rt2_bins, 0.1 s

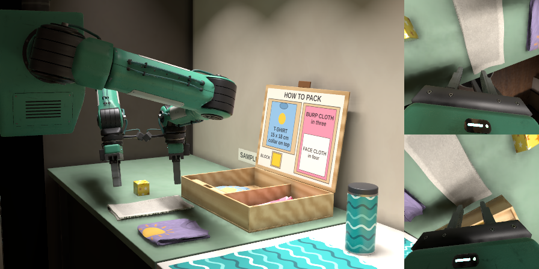R 483 111 89, 4 -5 -100, 31 95 -4, 41. L 295 157 82, 3 -25 -97, -33 -92 23, 43. Base. Camera -74 -1432 493, 38 91 -15, 92 -39 0

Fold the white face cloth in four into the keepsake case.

0 127 125 128 131 129 122 159 130 128 129 128 127 122 151 128 128 128
